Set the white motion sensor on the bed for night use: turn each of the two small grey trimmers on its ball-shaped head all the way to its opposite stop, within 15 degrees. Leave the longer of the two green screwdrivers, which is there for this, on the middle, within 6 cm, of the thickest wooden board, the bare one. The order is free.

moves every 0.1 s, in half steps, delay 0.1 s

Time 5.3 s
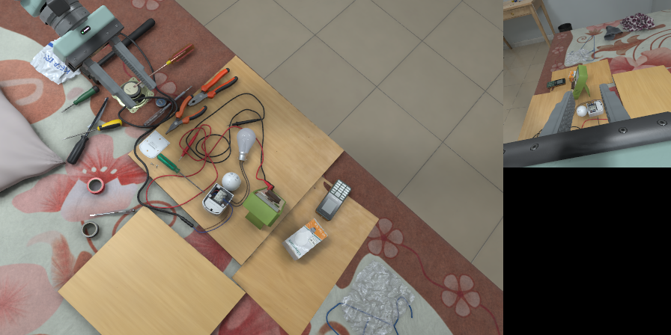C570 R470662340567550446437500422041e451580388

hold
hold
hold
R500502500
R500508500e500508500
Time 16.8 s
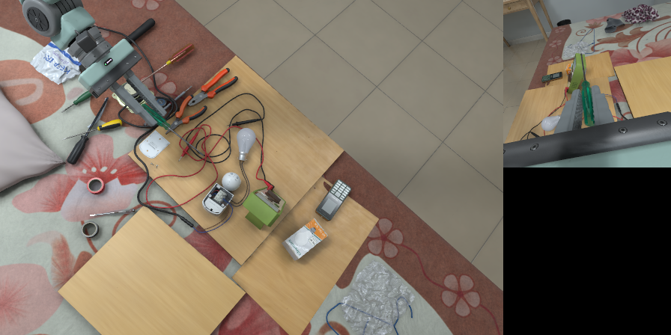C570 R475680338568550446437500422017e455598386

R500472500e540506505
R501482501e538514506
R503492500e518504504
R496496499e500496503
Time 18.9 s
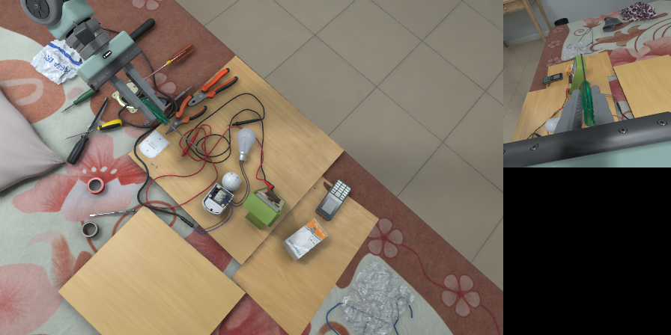C570 R475676339566552446435502424017e467603388

R506516506507512501500
R503520508511514503500
R507522507513516501500
R507524510516520501500
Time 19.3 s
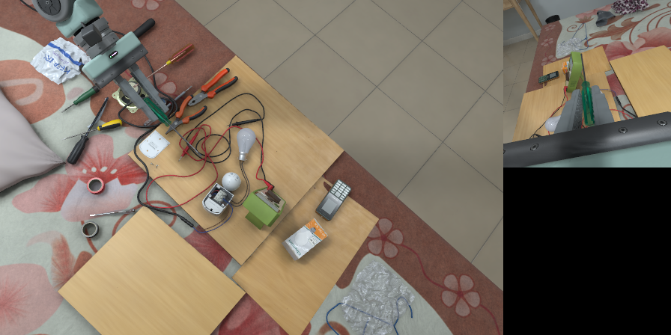C570 R476679340561556444429505429017e476608390

R512528511520526500500e567532514
R514532514525530499500e573530522
R517534517527530498500e570524528
R515532517527530498500e560514533
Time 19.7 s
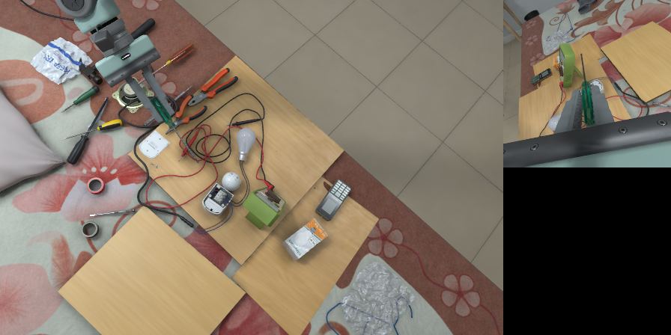C570 R478685342551564443418515444017e489615393

R515530517527530495500e552506533
R516526515528532494500e543500533
R516526515530534492500e540496533
R519526518532536489500e535492530
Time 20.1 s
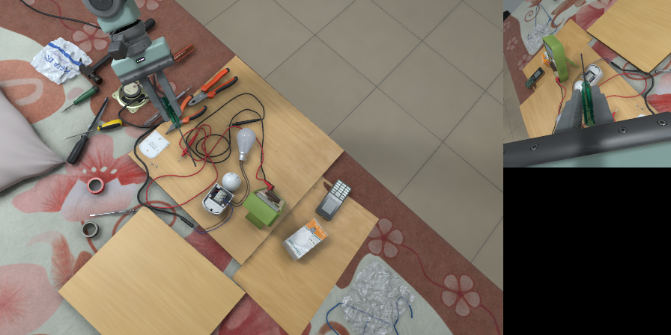C570 R481692346541574447409527468017e500616400

R525530521535542484500e533496520
R529530522538546481500e534506505
R533528520536546477500e537518488
R532524519532542475500e532524472
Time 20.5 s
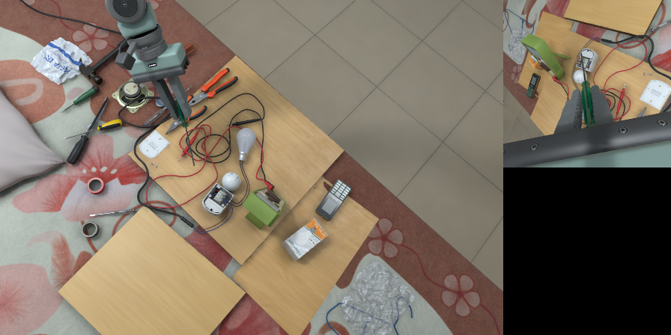C570 R486698350535582456409541503017e507616403

R524518515525534477500e525524463
R519512509521528481500e519520460
R520510511518526481500e515514461
R524514512519532477500e511512469
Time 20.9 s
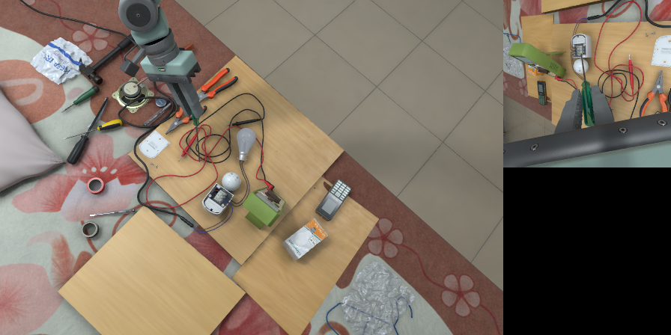C570 R492702353538584462421551535017e513621397

R536516515522540468500e504512482
R544516515520544464500e503510497
R546514513518544464500e503510508
R546512513513544466500
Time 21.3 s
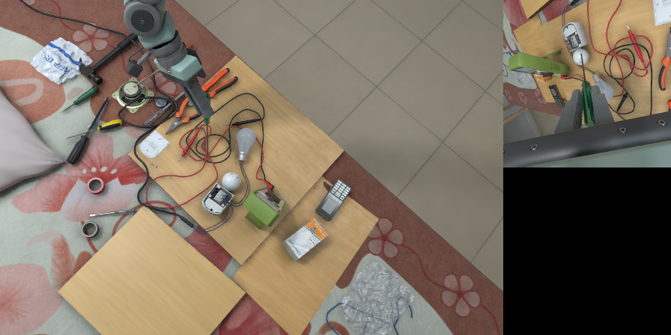C570 R499705356545581463446558561017e515623393

R547510512509542467500
R547506509506536470500
R537504505504530476500e515508522
R527502504502522483500e515504522
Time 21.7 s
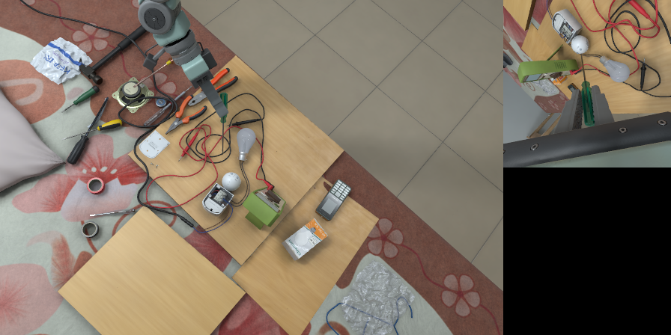C570 R509707358551573454482561577017e518625396

R518500504501516487500
R511500500
hold
hold
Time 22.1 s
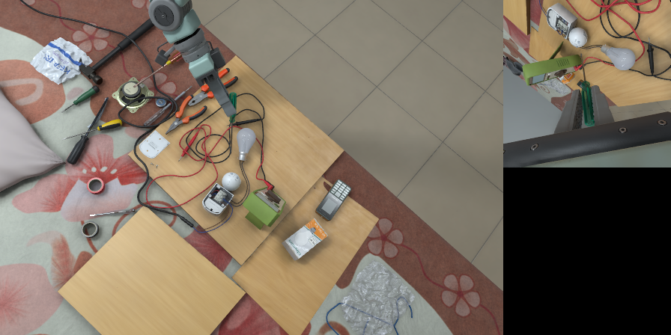C570 R513707359552568448498562579017e520626400

hold
R500510492
R501520484
R501526476
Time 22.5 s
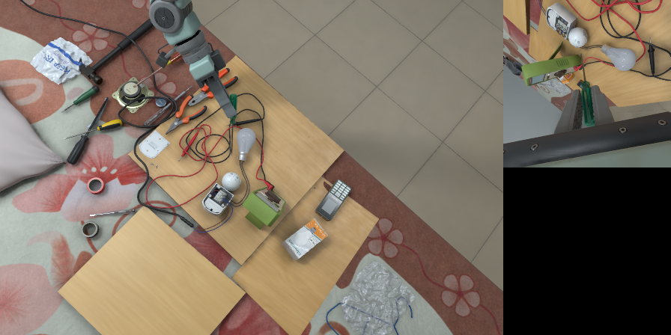C570 R514709358552568448497562578017e519627399

R502528477
R507528479501502501500
R501522484
R500512492
